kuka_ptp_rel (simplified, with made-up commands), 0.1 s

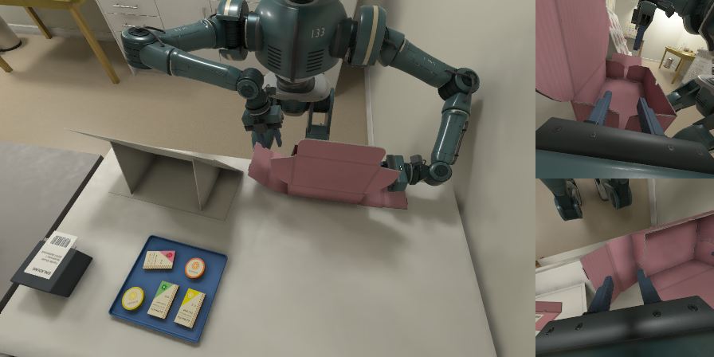R joints 106 35 -102 124 -85 64 -91, 360 -39 128, 8 28 -96, 0 96 28, 41. L joints 36 73 -58 90 161 -72 68, 394 256 77, 0 -98 -18, -100 1 -7, 45. Torso joints 331. Base. Camera 891 44 738, -54 -10 -83, -16 99 -1

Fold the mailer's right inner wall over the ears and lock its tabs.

R: PTP_REL {A1 -2.14, A2 7.34, A3 -0.79, A4 2.10, A5 0.88, A6 -2.36, A7 -6.22}
R: GRIP(5.6)
L: PTP_REL {A1 0.04, A2 0.07, A3 0.02, A4 0.11, A5 0.01, A6 0.04, A7 0.08}
L: GRIP(47.4)
